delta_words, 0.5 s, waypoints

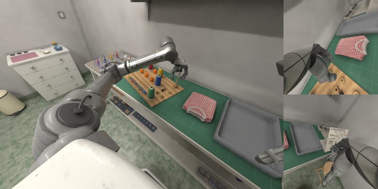R 310 228 47, 0 100 0, 99 0 -10, 104, tips 9 -10 133, 25 112 135, 7 113 135, -11 113 131. L 244 373 542, 0 100 0, -99 0 -14, 47, tips 14 -20 134, 26 -82 136, 7 -82 135, -11 -43 72. Base. Camera 551, 0 70 71, 100 0 0

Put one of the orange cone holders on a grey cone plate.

R right 0t500500500i500500500m500500500r500500500 L left 27 up 8 away 36 cw 2 open 1t500500500i500500500m500500500r500500500
